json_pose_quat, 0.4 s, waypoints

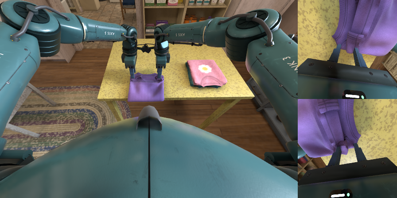R 572 -57 842, -8 0 -100, 100 -2 -8, 40. L 571 90 842, -7 1 -100, -100 3 7, 40. Base. Head 0 56. Camera 100 0 1281, 56 0 -83, 0 -100 0
{"right": {"position": [0.572, -0.057, 0.842], "rotation": [0.028, -0.712, -0.701, 0.026], "gripper": 0.040}, "left": {"position": [0.571, 0.090, 0.842], "rotation": [0.024, 0.696, -0.717, -0.028], "gripper": 0.040}, "base": [0.000, 0.000, 0.000], "head": [0.002, 0.979]}

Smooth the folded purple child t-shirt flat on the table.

{"right": {"position": [0.623, -0.056, 0.841], "rotation": [-0.080, -0.707, -0.697, -0.089], "gripper": 0.041}, "left": {"position": [0.621, 0.090, 0.840], "rotation": [-0.089, 0.691, -0.713, 0.080]}}
